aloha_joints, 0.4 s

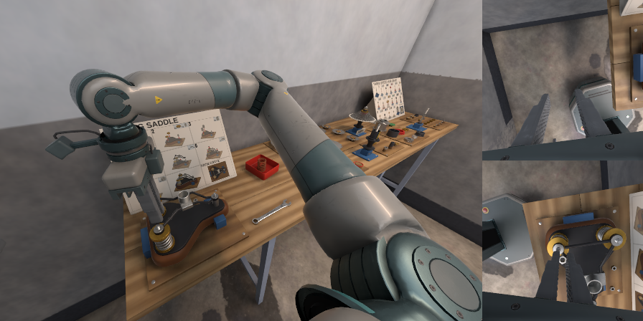R joints 106 26 -81 121 -69 96 -147, 445 -60 162, 0 0 -100, 90 -43 0, 12. L joints 110 44 -87 110 109 -100 61, 534 218 184, 0 0 -100, -14 -99 0, 44. Torso joints 575. Base. Head -38 35. Camera 125 -53 488, 64 -51 -57, -62 -79 0
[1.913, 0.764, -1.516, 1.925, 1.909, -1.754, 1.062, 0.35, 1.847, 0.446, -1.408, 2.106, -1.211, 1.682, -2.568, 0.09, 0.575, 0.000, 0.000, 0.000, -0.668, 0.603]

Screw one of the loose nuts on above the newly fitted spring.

[1.913, 0.765, -1.516, 1.926, 1.908, -1.753, 1.062, 0.35, 1.819, 0.422, -1.408, 2.128, -1.239, 1.670, -2.617, 0.00, 0.575, 0.000, 0.000, 0.000, -0.667, 0.603]
